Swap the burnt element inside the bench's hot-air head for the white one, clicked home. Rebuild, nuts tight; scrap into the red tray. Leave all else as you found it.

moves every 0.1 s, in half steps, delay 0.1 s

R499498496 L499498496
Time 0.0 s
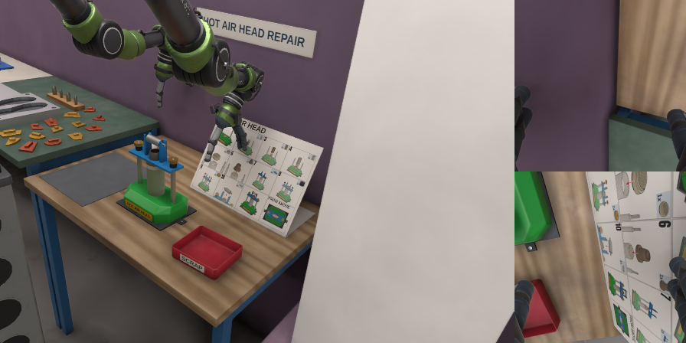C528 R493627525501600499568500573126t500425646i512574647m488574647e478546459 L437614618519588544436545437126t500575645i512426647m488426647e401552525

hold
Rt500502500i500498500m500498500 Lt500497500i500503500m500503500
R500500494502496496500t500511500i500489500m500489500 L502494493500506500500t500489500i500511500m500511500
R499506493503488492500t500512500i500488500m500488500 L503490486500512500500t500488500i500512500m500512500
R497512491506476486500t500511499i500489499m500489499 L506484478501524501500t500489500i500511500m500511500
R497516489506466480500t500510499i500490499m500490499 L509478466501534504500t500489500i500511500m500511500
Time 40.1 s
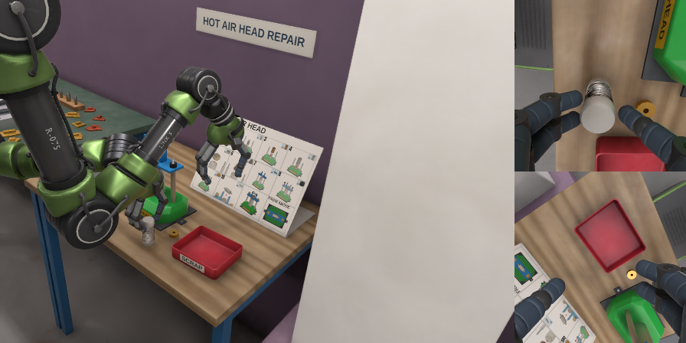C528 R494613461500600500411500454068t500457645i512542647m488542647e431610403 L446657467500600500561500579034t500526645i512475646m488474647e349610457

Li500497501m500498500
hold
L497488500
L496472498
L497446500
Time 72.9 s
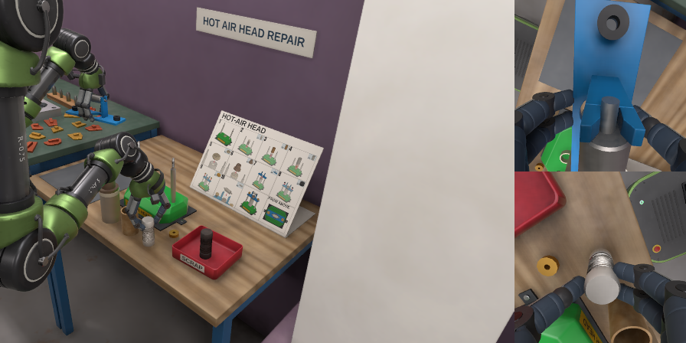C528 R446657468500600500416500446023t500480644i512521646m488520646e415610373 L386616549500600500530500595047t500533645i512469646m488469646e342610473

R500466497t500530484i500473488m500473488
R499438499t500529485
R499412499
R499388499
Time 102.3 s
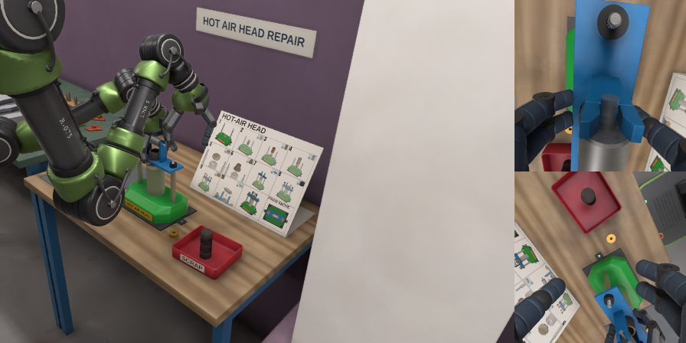C528 R470601479500600500411500454068t500457645i512542647m488542647e430607416 L441631512500600500561500579047t500533645i512469646m488469646e356608468

R479564495t500512500i500488500m500488500 L497484497t500502500i500499500m500499500
R476578495501504499500t500501499i500499499m500499499 L494468500t500503500i500498500m500498500
R473586495t500506498i500495499m500495499 L486460508t500503499i500497499m500497499
R476590495500504500500t500504500m500496500 L471464519t500507500i500492500m500492500
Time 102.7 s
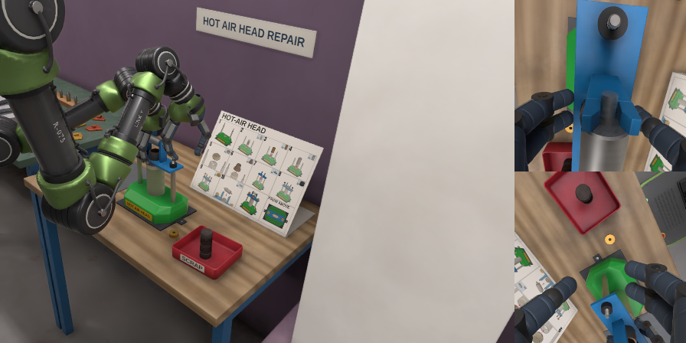C528 R468610478500600500410500455046t500468646i512532647m488531647e426610409 L441629512500600500561500579052t500536645i512467647m488467646e357608468

R476590495500504500500i500495500 L448476538500498500500t500507500i500491500m500491500
R477590497t500500501i500499500m500500501 L427486556500496500500
R480592497t500507498i500494499m500495499 L411494569500494500500t500503500
R483592497501502499500t500501500i500498500m500498500 L401500576500492500500t500495500i500505500m500505500
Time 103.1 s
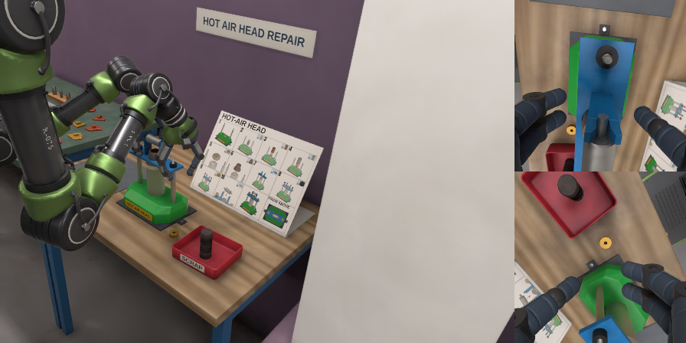C528 R464625478500600500410500457039t500472646i512528646m488528647e422611400 L434624518500600500560500580067t500542645i512459647m488459646e354608469

R489592497t500505499i500497500m500495499 L397508574500488500500t500488500i500512500m500512500
R492592497t500497501i500501501m500500501 L397518571500484500500t500488500i500512500m500512500
R494594497500502500500m500501500 L398534564500476500500t500489500i500511500m500511500
R496592498 L401550559501470501500t500491498i500507498m500507499
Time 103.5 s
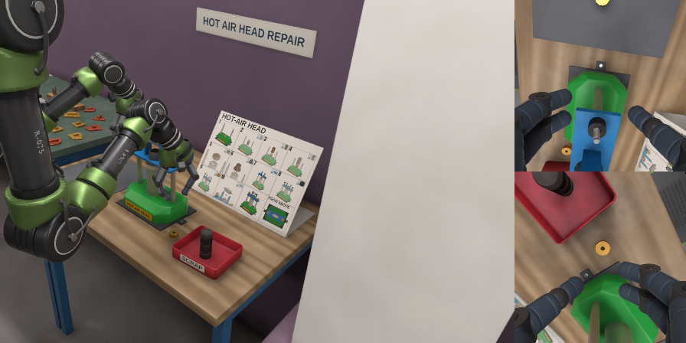C528 R462641478501600500409501458033t500475645i512525646m488525646e419612392 L418625530501600500555500583050t500534645i512467647m488467646e347610470

R499580499 L401562556501464501500t500498500i500503500m500502500
R499564499 L401568553501462501500t500493499i500506499m500505499
R499540499 L408572549500464500500t500484495i500513497m500513497
L417576543501468501500t500497500i500503500m500503500
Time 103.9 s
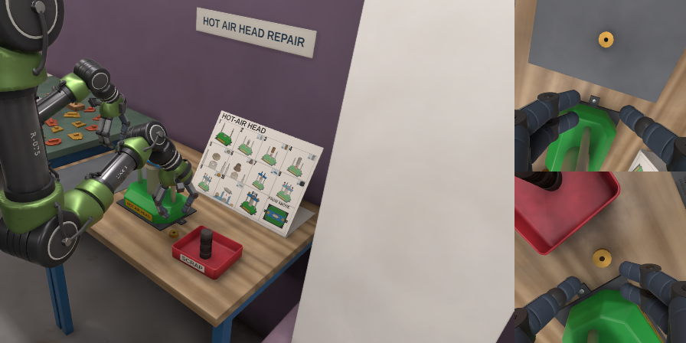C528 R462655478500600500409500459037t500473645i512526647m488526646e418612389 L402635540500600500539500592037t500527645i512473646m488473646e339611466

L436584534501476501500t500506502i500496501m500497501
L456586523501482501500i500493502
L474578511m500496501
L489560503
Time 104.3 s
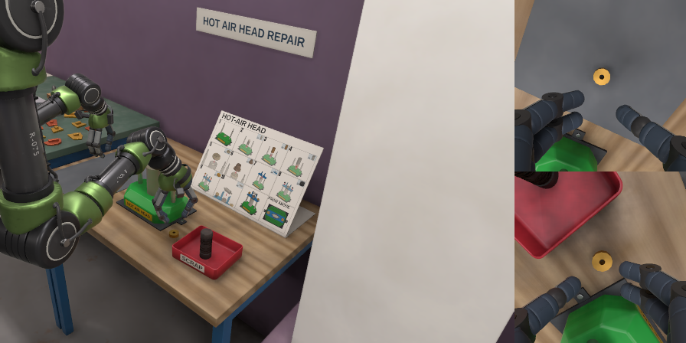C528 R462657478500600500409500459037t500473645i512526647m488527646e418612389 L390648547500600500524500597033t500526645i512475646m488475646e335612463

L497536500
L499516499
hold
hold
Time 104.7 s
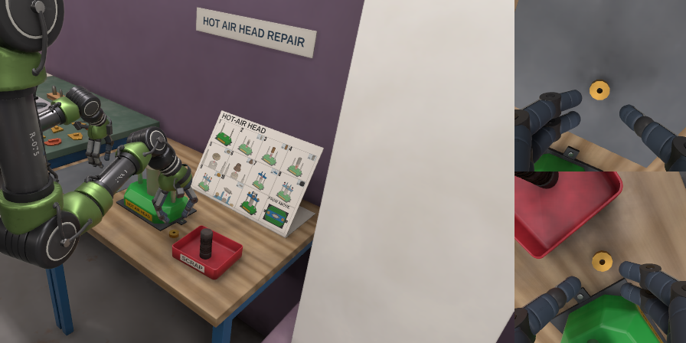C528 R462657478500600500409500459037t500473645i512526647m488527646e418612389 L389656547500600500522500598036t500528646i512474646m488474646e334612461

hold
R500518497 L500516500
R499538499 L500536500
R497560497 L500558500
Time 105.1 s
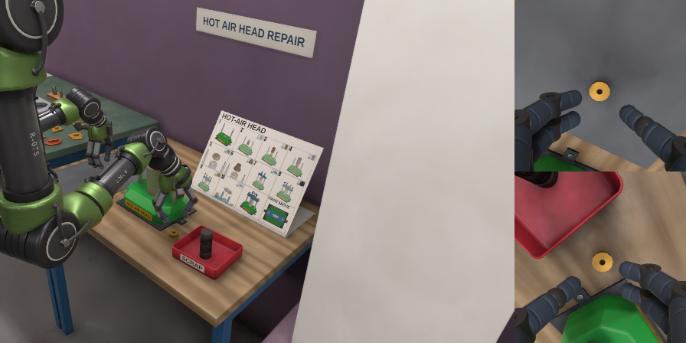C528 R462658478500600500409501459037t500473645i512526647m488527646e418612389 L389658547500600500522500598037t500528646i512474646m488474646e334612461

R499568499 L500568500
R499562499 L500562500
R500550497 L500550497
R500530497 L500530497
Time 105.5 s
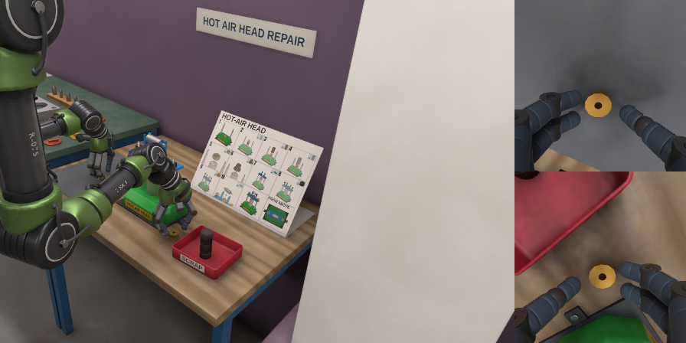C528 R462669478500600500409500459037t500473645i512526647m488527646e418612389 L389668548500600500522500598037t500528646i512474646m488474646e333612461

hold
hold
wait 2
Rt500508500i500491500m500492500 Lt500491500i500508500m500508500
Rt500512500i500488500m500489500 Lt500488500i500512500m500512500
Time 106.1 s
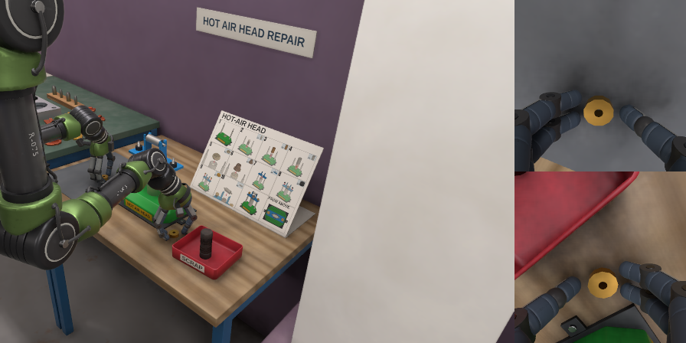C528 R462672478501600500409501459037t500473645i512526647m488527646e418612388 L389671547500600500522500598037t500528646i512474646m488474646e333612461

R499498499t500508500i500492500m500492500 Lt500498500i500501500m500501500
Rt500504499i500496499m500497500 Lt500495498i500504499m500504499
Rt500507497i500494498m500495498 Lt500492497i500505498m500506498
Rt500511495i500492496m500492497 Lt500487496i500510497m500510497
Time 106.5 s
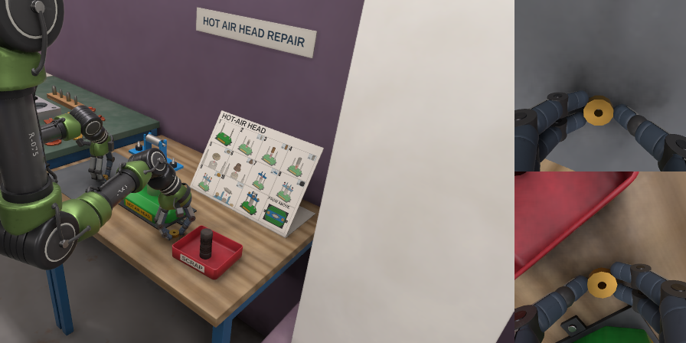C528 R462672478500600500409500459021t500480646i512518647m488519647e418612388 L389671547500600500522500598024t500521646i512480647m488479647e333612461

R499490499t500510496i500492497 L499490499t500490497
R499476499i500492497m500492497 L499474499
R499452499t500509497 L499452499m500510497
R499426499 L499430499
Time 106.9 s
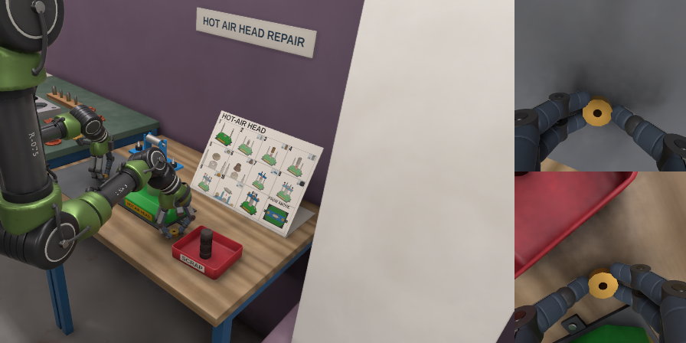C528 R462671478500600500409501459019t500482644i512517646m488518646e417612388 L389670547500600500522500598019t500518645i512482646m488481646e333612461

R500400500 L503406497
R501380504 L507384496
R503366511 L514370492
R504360518 L523364486
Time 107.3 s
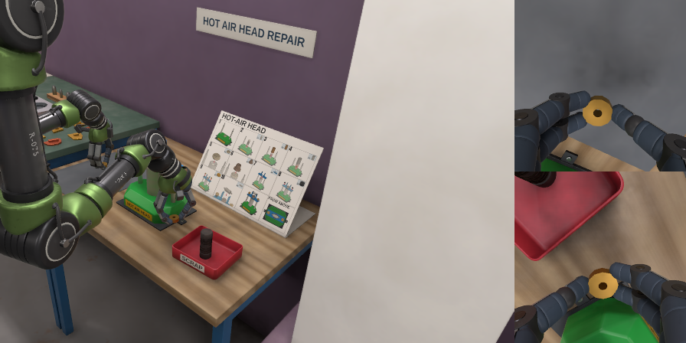C528 R462656478501600500409501459019t500482644i512517646m488518646e418612389 L389656547500600500522500598019t500518645i512482646m488481646e334612462

R504362524500498500500 L534368481
R504370530500494500500 L543374475500498500500
R501386533500488500500 L553386469500496500500
R495404535500480500500 L565400460500492500500
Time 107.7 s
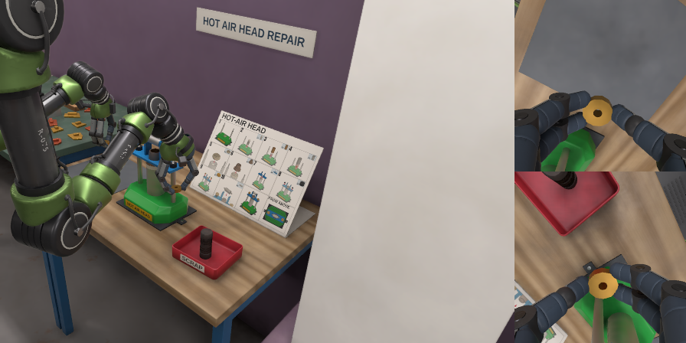C528 R463636481501600501409501458019t500482644i512517646m488518646e421612398 L393637545500600500522500598019t500518645i512482646m488481646e338611466

R489426538500470500500 L579420449499488501500
R486448541500462500500 L592438440497484500500
R483464543500456500500 L602452433499482499500
R482472545500452500500 L605462430499482499500
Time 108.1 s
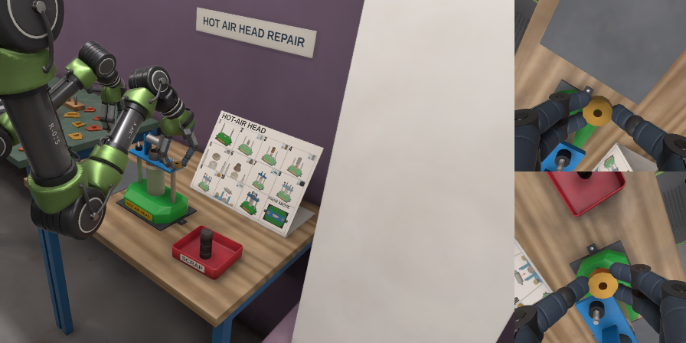C528 R462621487501600501415501448019t500482644i512517646m488518646e424610408 L404621539500600501517500598019t500518645i512482646m488481646e348609472

R481474546500452500500 L596474436500484500500
R481476546500452500500 L575486448500486500500
R482482542501456501500 L550504463500490500500
R485492534501464501500 L527520479
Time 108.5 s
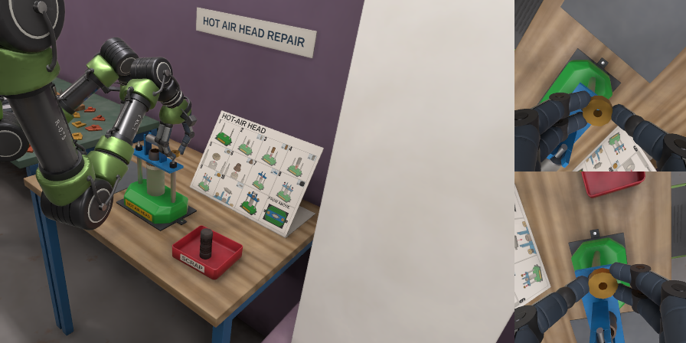C528 R459616496501600500434500425019t500482644i512517646m488518646e425608414 L423615527500600500507500600019t500518645i512482646m488481646e358607473

R488506522501476501500 L510524490
R493522513500486500500 L502516496
R496524504
R497518500
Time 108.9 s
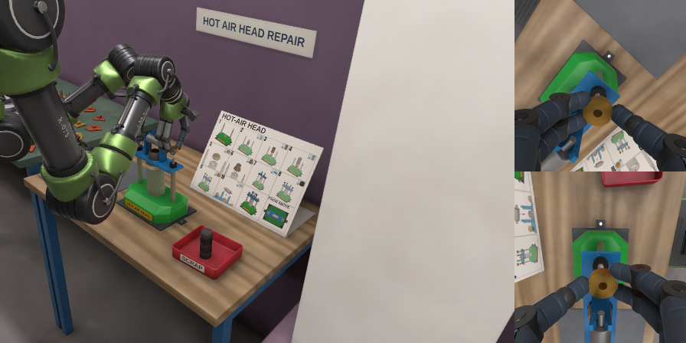C528 R457616501500600500448500415019t500482644i512517646m488518646e426608416 L426619525500600500504500600019t500518645i512482646m488481646e359606473

hold
hold
hold
hold
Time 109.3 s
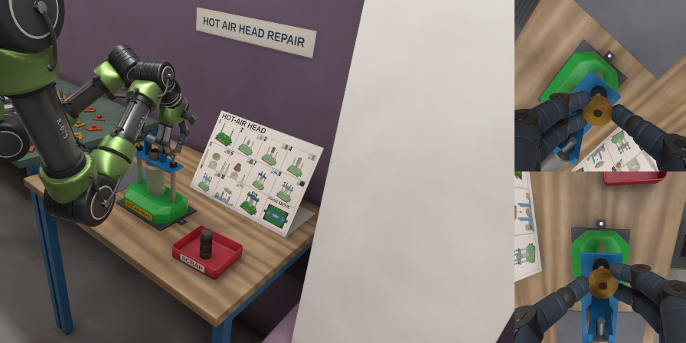C528 R457619501500600500449500414019t500482644i512517646m488518646e426608415 L426619525500600500504500600019t500518645i512482646m488481646e359606472

R500500500 L499500499
R500502500 L499504499
R500512500 L499512499
R500520500 L499520499
R499526499m500491497 L499524499
R499524499 L499524499
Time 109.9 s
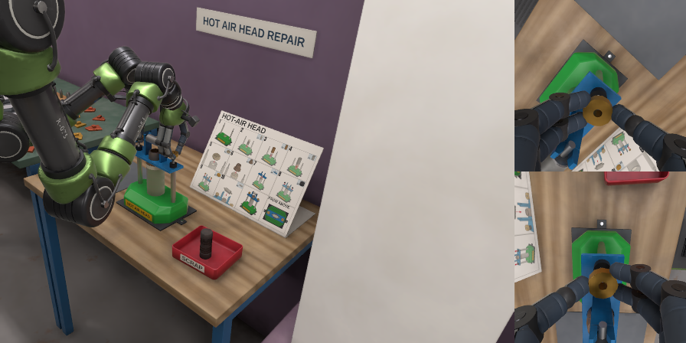C528 R457621501500600500449500414019t500482644i512517646m488518646e426608415 L426621525500600500504500600019t500518645i512482646m488481646e359607472

R499516499 L499518499
R499508499
hold
hold
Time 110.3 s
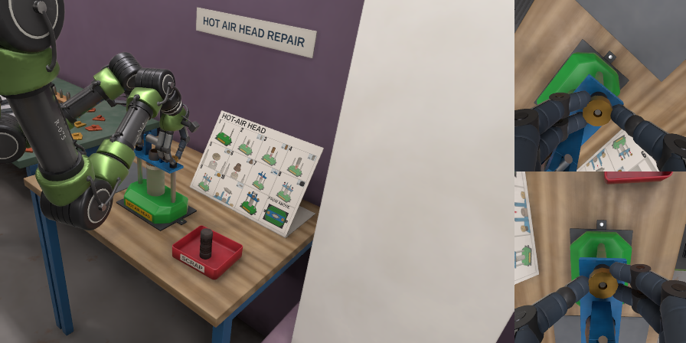C528 R457624501500600500449500414019t500482644i512517646m488518646e425609413 L426624525500600500504500600019t500518645i512482646m488481646e357607471

hold
hold
R499500499500540500500 L500500500500538500500
R500500497500582500500 L500500500500580500500
R500500497500616500500 L499500499500612500500
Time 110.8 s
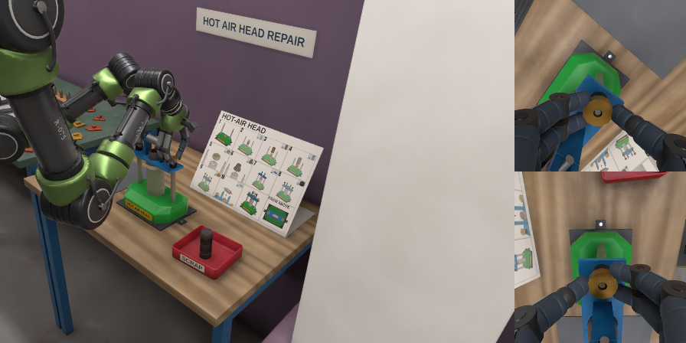C528 R457624501500600500440500420019t500482645i512517646m488518646e425609413 L426624525499600500514501599019t500518645i512483646m488481646e357607471

R499500499500624500500t500507498i500494498m500493498 L499500499501620499500t500493498i500505499m500507498
R499500499501594499500t500502500i500498500m500498500 L499500499501590499500t500498499i500502499m500502499
R497498500500548497500t500499500i500501500m500501500 L499500499501546499500t500501500i500499500m500499500
R497500500500480500500t500498500i500502500m500502500 L497500500500480497500t500502500i500498500m500498500
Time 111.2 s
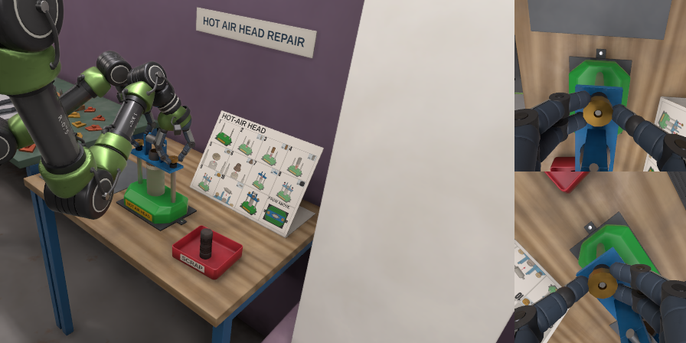C528 R457624501499600500406500465019t500482645i512517646m488518646e424607419 L426624525499600500564501577020t500518645i512482646m488481646e351609471

R499498499500428500500t500497500i500503500m500503500 L499500499501432499500t500503500i500496500m500497500
R496496484500426500500t500497500i500504500m500504500 L505496485501430499500t500503500m500497500
R494492467501450499500m500503500 L512492469501454499500m500497500
R487492454m500501500 L511492454500480500500t500502500i500498500m500499500
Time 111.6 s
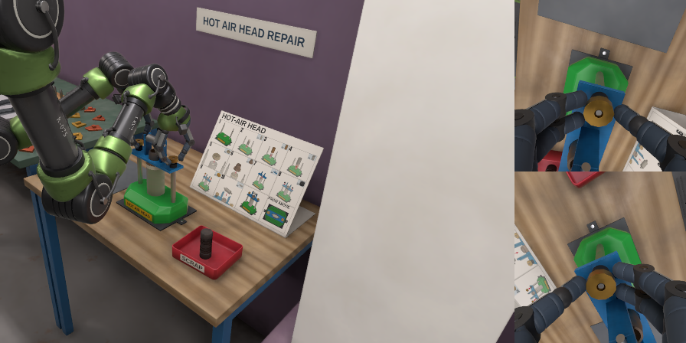C528 R457624500500600500418500443027t500478645i512521646m488522646e424608416 L427624524500600500543500590027t500522645i512479646m488478646e352609470

R477496450t500501499 L504494446t500501500
R461498460 L483496447
R448498478t500507498 L464498457
R445498506t500509498 L447500479t500494498
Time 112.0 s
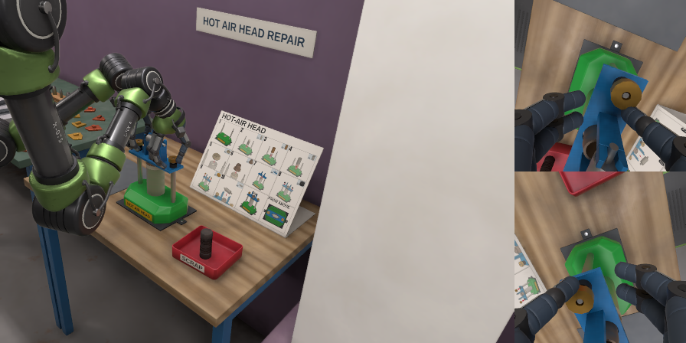C528 R454623493500600500421500439034t500471646i512522646m488522646e423610409 L428623516500600500539500592035t500530646i512477646m488477646e352609468

R448498533t500510498 L438500507t500493498
R471496553 L447500537t500495499
R499500557 L473500553
R530502540t500497501 L507502551t500502501
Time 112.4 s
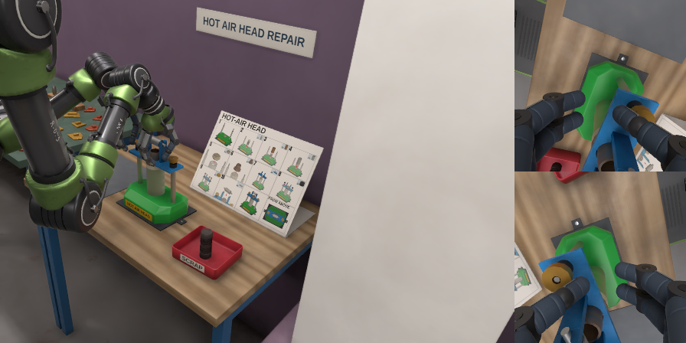C528 R447623497500600500421501438024t500481644i512522646m488522646e421609411 L419623517500600500539500592027t500521644i512477646m488477646e346610466

R549500517t500495501i500501500m500501500 L533500538t500503501
R550498486t500494502 L548500510t500505501
R543500461t500492502 L551498487t500506501
R521502444 L540498461t500504501
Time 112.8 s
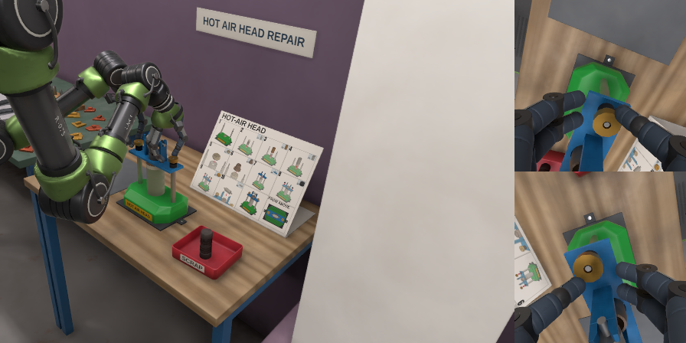C528 R453623502500600500422500438031t500475645i512523646m488523646e423608416 L423624524500600500538501593030t500524645i512477646m488477646e350609469

R494502442 L521498447
R467500454t500503500 L491498445t500498500
R450498476t500505499 L466498455t500495499
R445498506t500507499 L448500480t500493499
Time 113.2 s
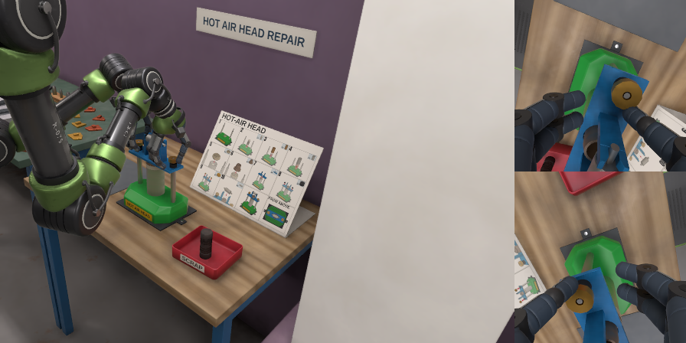C528 R454624493500600501421500439037t500469646i512523646m488523646e423610409 L428623516500600500539500592036t500530646i512477646m488477646e352609468

R450498531t500508498 L442500509t500493499
R468498553t500505499 L447502537t500493498
R494498561 L471502553t500499500
R526500544t500497501 L505502551t500502500
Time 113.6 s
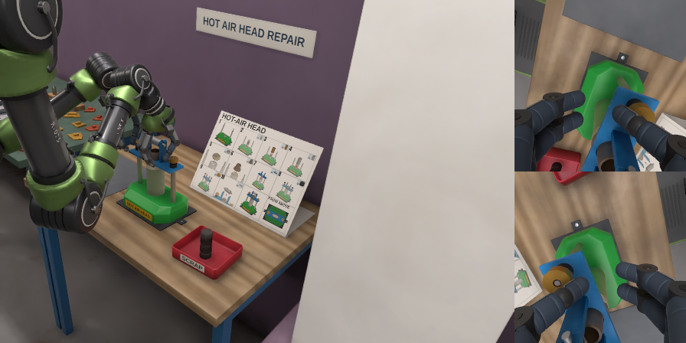C528 R447623497500600500421500439026t500481644i512523646m488523646e421610411 L420623516500600500539500592025t500519644i512477646m488477646e347610466

R549502522t500496501 L533500540t500504501
R552504503t500496501 L543502525t500504501
R548504493t500495501 L539504515t500505501
R531504489t500496501 L525504506
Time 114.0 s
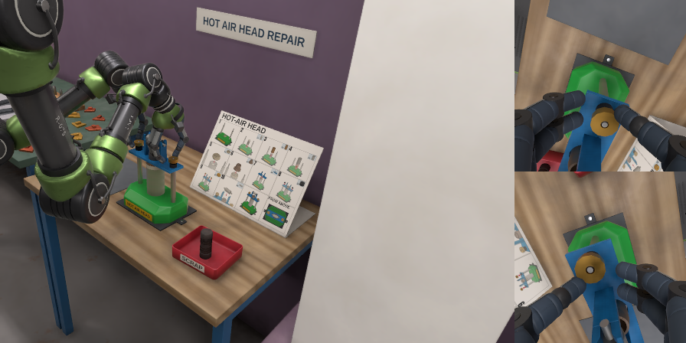C528 R454624502500600500421500438029t500477645i512523646m488523646e423608416 L424624524500600499538501592029t500523645i512477646m488477646e351609469

R513502493 Li500499500
Rt500499500
Rt500501500 Lm500499500
Rt500501500
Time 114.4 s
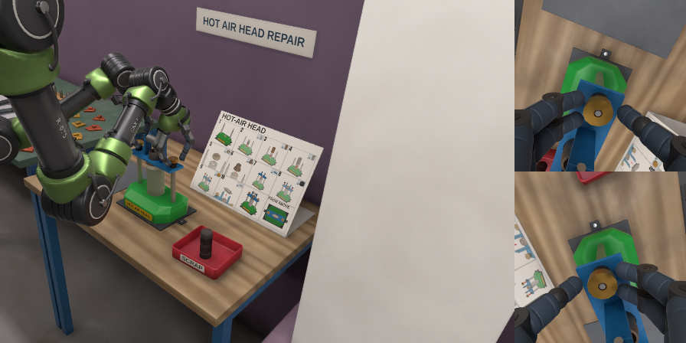C528 R457624501500600500421500438032t500474645i512523646m488523646e424608415 L426625525500600500539500592031t500525645i512477646m488477646e353609470

hold
R499496490 L504496490
R495492474 L509492475
R490490460i500501500 L511492459
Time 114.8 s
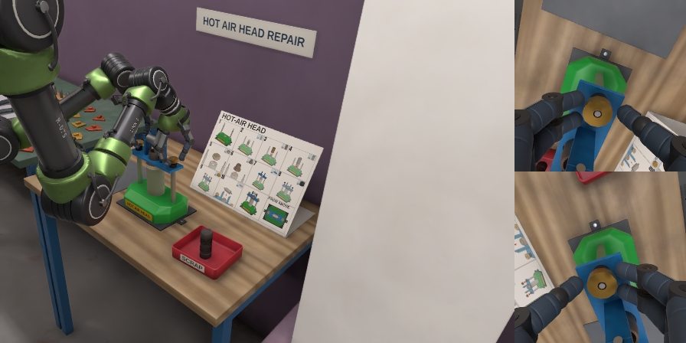C528 R457624501500600500421500438031t500475645i512523646m488523646e424608415 L427624524500600500539500592032t500525645i512476646m488476646e353609470

R483492450 L508494448
R470496454 L494496448t500499500
R455498468t500504499 L474498450t500496500i500500501
R445498492t500506499 L455498468t500494499
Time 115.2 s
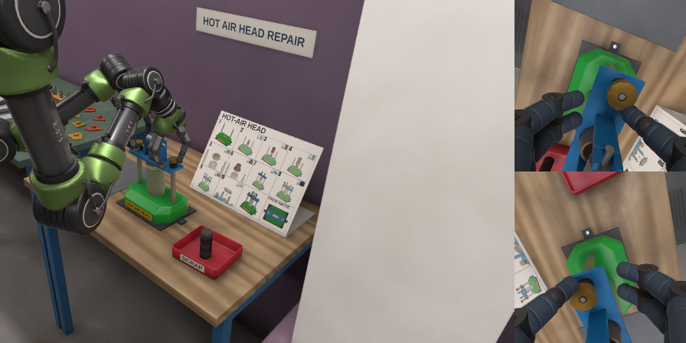C528 R455624494500600500421500439037t500470646i512524646m488523646e423610410 L428624517500600500539500592036t500530646i512476646m488476646e353609468

R444498520t500507498 L441500493t500493499
R457498544t500507498 L442502523t500493499
R480498563 L458500549
R513498554 L489502555t500501500
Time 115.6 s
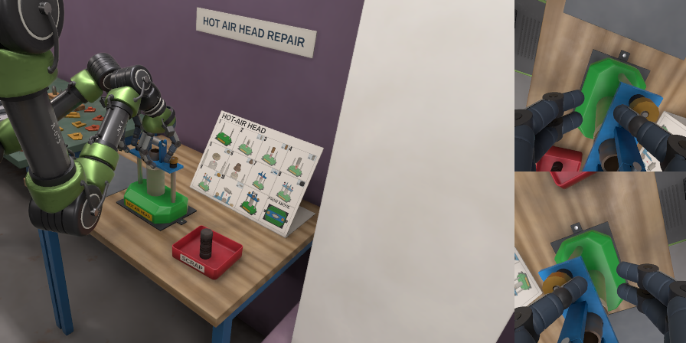C528 R447623495500600500421500439027t500480644i512524646m488523646e421610409 L420623515500600500539500592027t500521645i512476647m488476646e347610465

R542502532t500497501 L522502549
R552502503t500496501 L543500525t500504501
R550500474t500494502 L554498498t500506501
R532500453t500494502 L547498471t500505501
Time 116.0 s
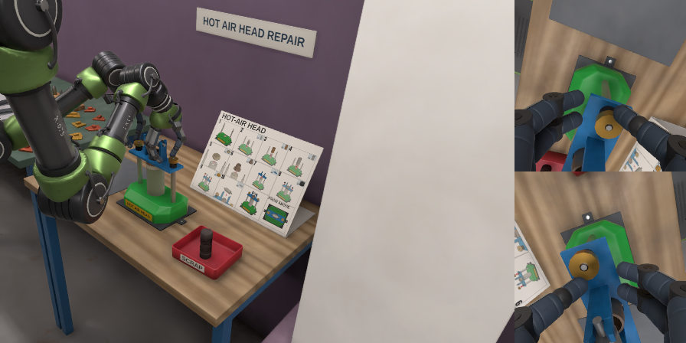C528 R451623502500600500421500438027t500479644i512524646m488523646e423608416 L421624523500600499538501592028t500521645i512476647m488476646e350609469

R507502441 L531498451t500502500
R479500449 L511490448
R456500465t500503500 L497478456t500497500
R449494485t500505499 L489476494
